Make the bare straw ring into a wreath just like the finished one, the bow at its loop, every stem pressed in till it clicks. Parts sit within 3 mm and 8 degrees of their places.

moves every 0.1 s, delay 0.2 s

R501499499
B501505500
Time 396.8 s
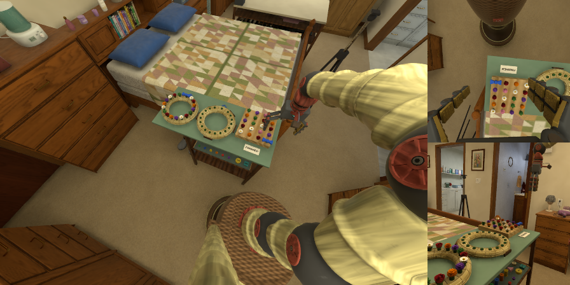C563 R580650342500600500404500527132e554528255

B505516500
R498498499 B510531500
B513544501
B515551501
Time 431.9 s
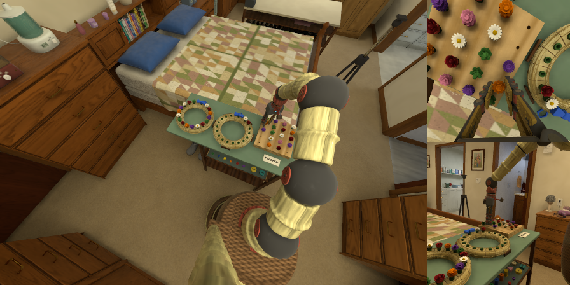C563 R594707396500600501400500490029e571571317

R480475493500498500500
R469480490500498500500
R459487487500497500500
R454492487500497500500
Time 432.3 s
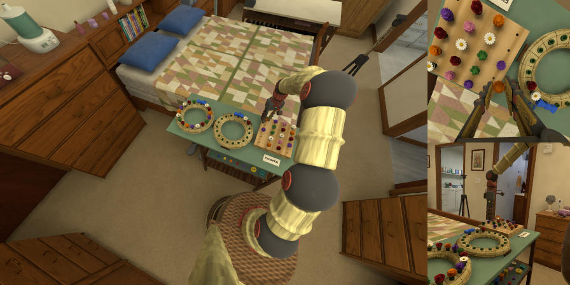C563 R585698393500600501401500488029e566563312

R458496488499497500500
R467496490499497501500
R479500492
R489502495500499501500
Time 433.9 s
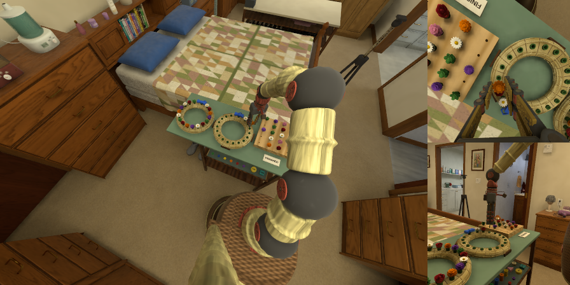C563 R565702388500600500402500482029e556561311

R500517498
R500515498
R501514498
R501511499
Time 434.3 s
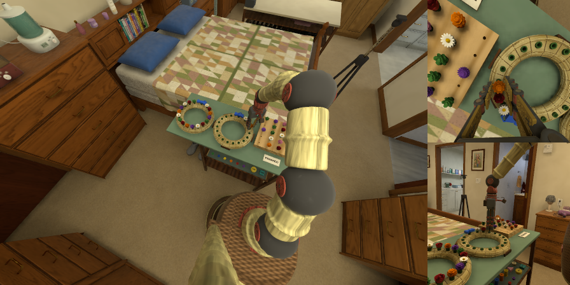C563 R565710388500600500402500482029e556566314

R501506499
hold
hold
R500499499
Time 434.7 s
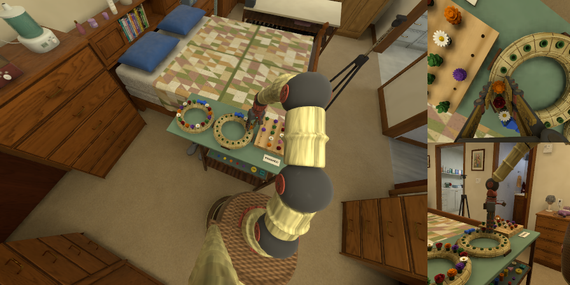C563 R565713388500600500402500482029e557568316

R500498499500500500513
hold
hold
hold
R501498498
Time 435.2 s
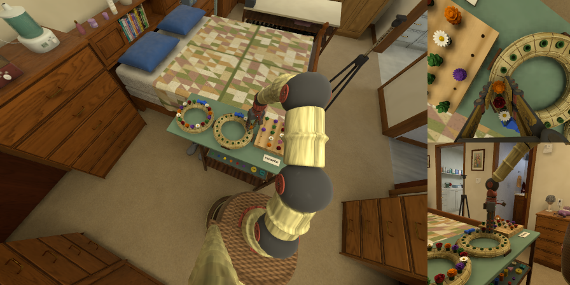C563 R565713388500600500402500482029e556568316

hold
hold
hold
hold
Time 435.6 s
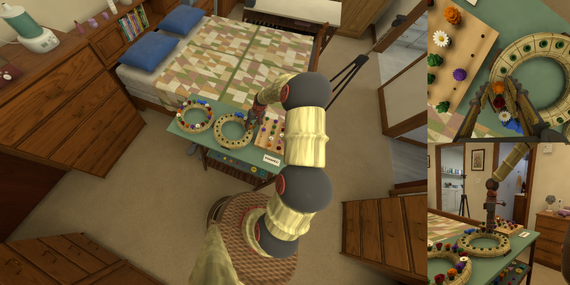C563 R565713388500600500402500482042e557567315

R500494499
R500488499
R501480499
R502476499
R505477499500501500500
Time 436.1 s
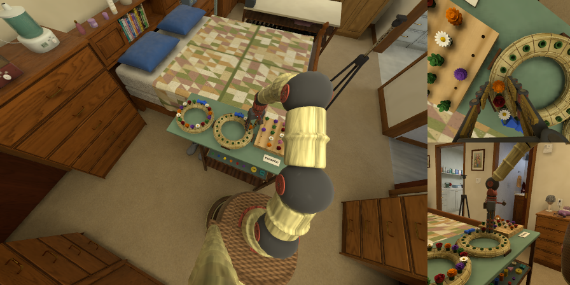C563 R565711388500600500402500482042e556565313

R509482497500503500500
R517489496500505500500
R526495495500508500500
R535499494500510500500
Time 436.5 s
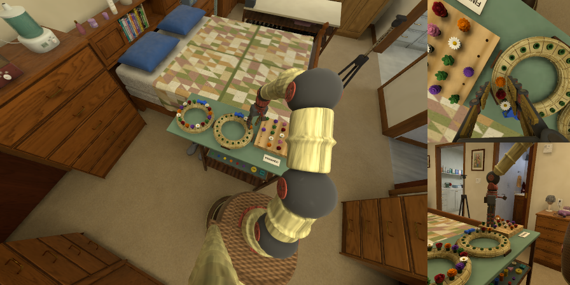C563 R568702387500600501401500485042e558561310

R539500493500511500500
R535500493500510500500
R527500494500509500500
R518502496500506500500
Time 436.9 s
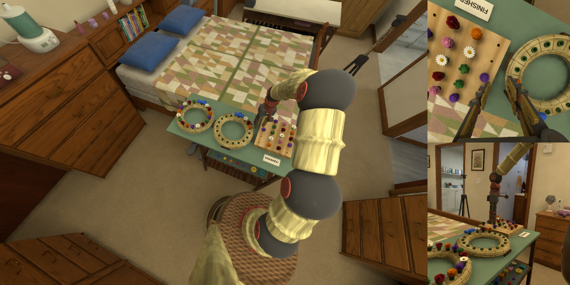C563 R582703385500600500400500500042e565561309

R511504497500503500500
R506506498
R502506499
R500504499500500499500
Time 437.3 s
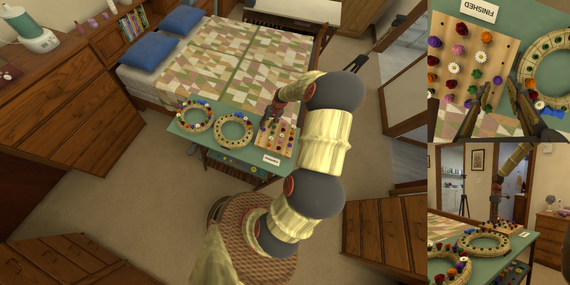C563 R588704384499600500400499507042e568563310

R500500499
hold
hold
R501508498
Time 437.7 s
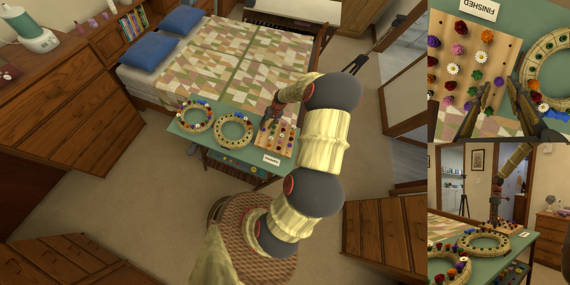C563 R589706384500600500400500507042e568564310

R501517498
R501520498
R500515500
R500507499
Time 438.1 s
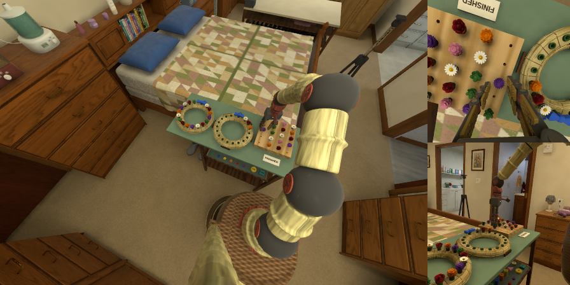C563 R589711384500600500400500507042e569567313

R500501498
hold
R501498499500500500483
hold
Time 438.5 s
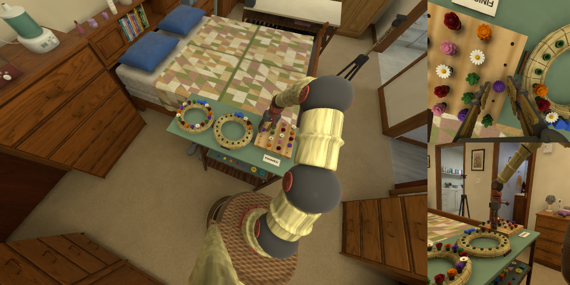C563 R588714384500600500400500507042e569568314

hold
hold
hold
hold
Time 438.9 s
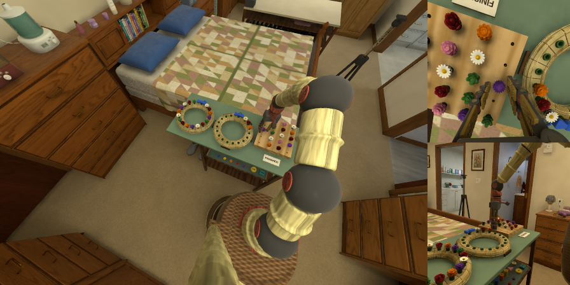C563 R589714384500600500400500507042e569569314

hold
hold
hold
R500499498500500500494
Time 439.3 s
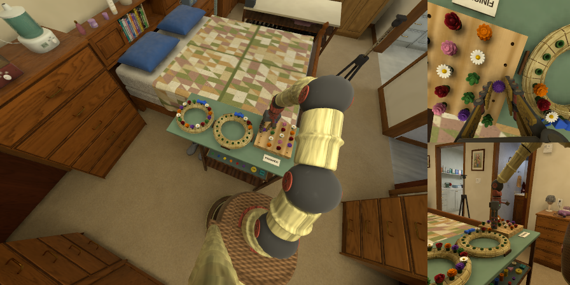C563 R589714384500600500400500507029e569569314

R500498498
R500494499
R501488499
R501480499
R500474498
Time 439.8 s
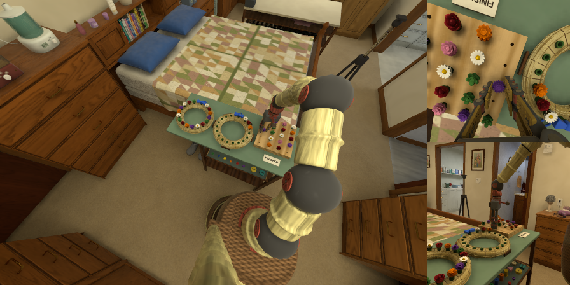C563 R588713384500600500400500507029e569567313

R497470498
R491471497
R482475496
R473482493
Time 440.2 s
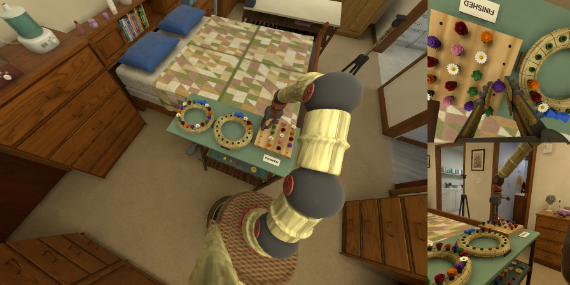C563 R587703383501600500400500507029e567561308

R464488491500501501500
R460492490
R464495490
R472497492
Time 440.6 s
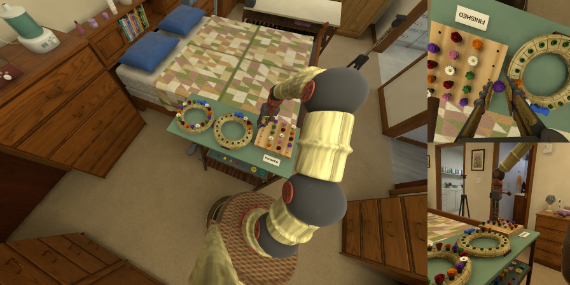C563 R575696381500600500400500508029e559555304

R482499495
R489502496
R495505498
R499507498
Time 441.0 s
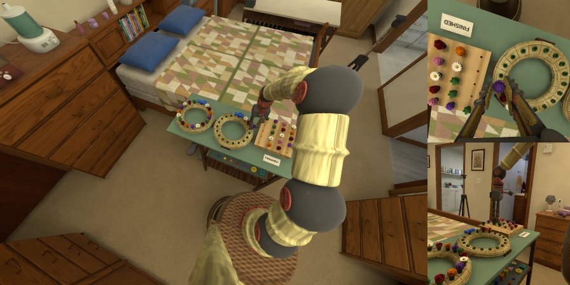C563 R564696379500600500400500508029e555554303

Re500504510
hold
R501498499
hold
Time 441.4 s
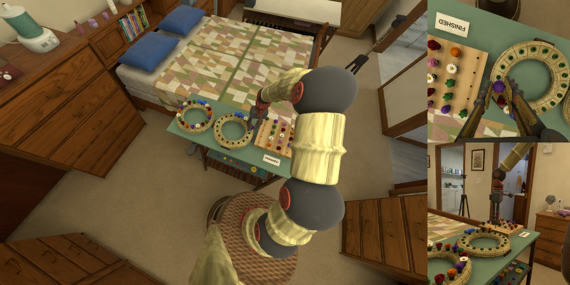C563 R563699378500600500400500508029e555555304

hold
hold
R500507498
R500516498500501500500
R500520498
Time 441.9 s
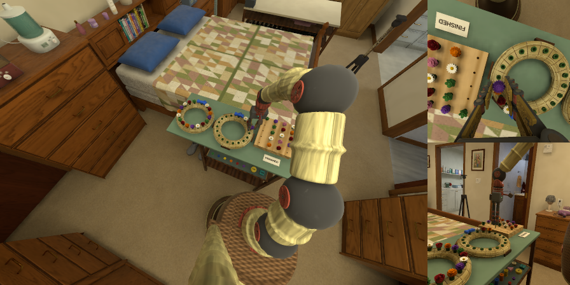C563 R563699379500600500400500508029e555556305

R501518499
R501516499
R501516498
R500513498
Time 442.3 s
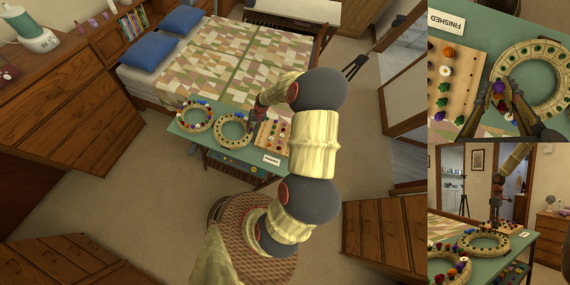C563 R563708378500600500400500509029e556560309

R500511498
R501506499
hold
hold
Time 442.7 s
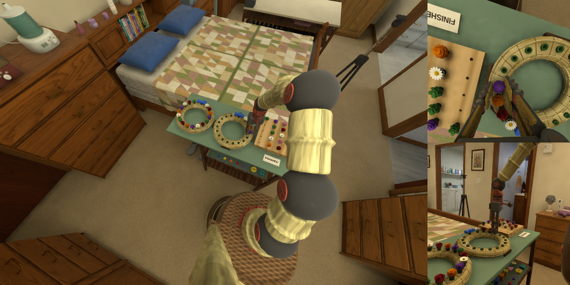C563 R563713378500600500400500509029e556563311

R501500499
R501499499500500500513
hold
hold
hold
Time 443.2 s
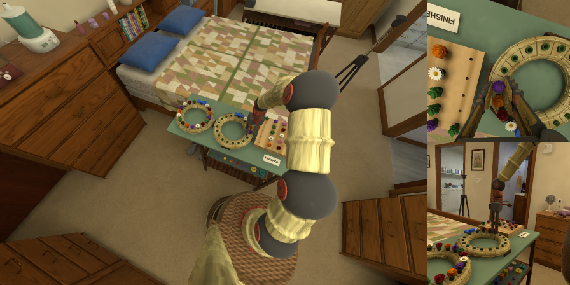C563 R563713379500600500400500509029e556563311

hold
hold
R500497499
hold
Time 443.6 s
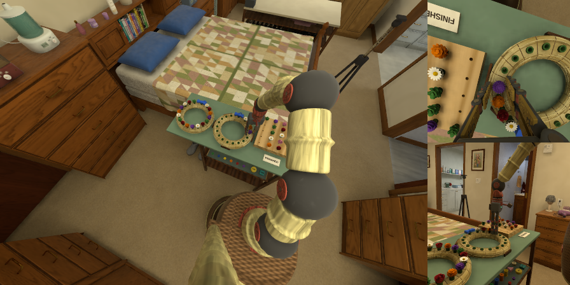C563 R563714378500600500400500509042e556563311

R500497498
R501493499
R501488499
R501481499
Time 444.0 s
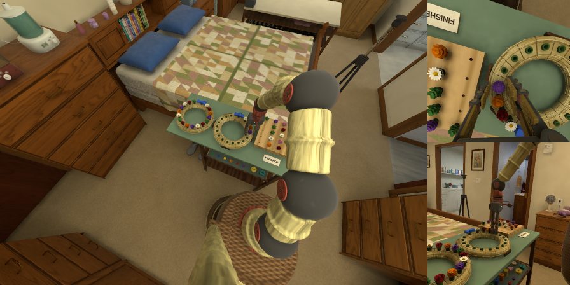C563 R563713378500600500400500509042e556563311

R501477499
R504477502
R508481505
R516489511500501500500
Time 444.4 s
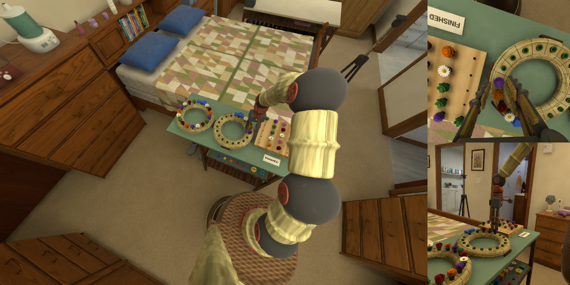C563 R564704379500600500400500509042e556558307

R523495517
R530499523500502500500
R534499527500502500500
R536499529500502500500
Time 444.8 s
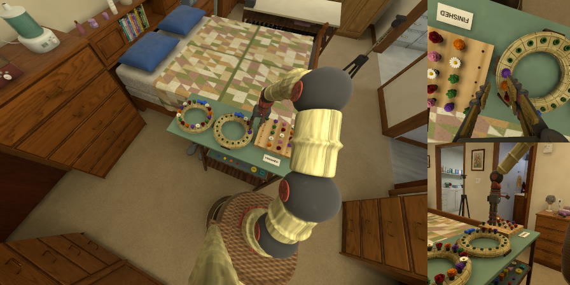C563 R573702386500600500401500511042e560561310

R536500528501502500500
R537500528501502499500
R535500527501502499500
R531499524501502499500
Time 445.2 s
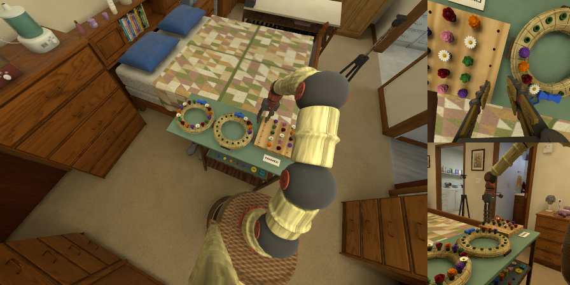C563 R588703398500600500401500514042e568569317

R524500518
R516501512501501500500
R509504506
R505505503
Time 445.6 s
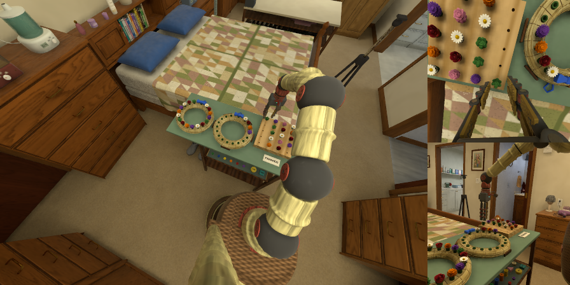C563 R598703406500600500401500516042e573576321

R502506500
R500503499
R500500498
hold
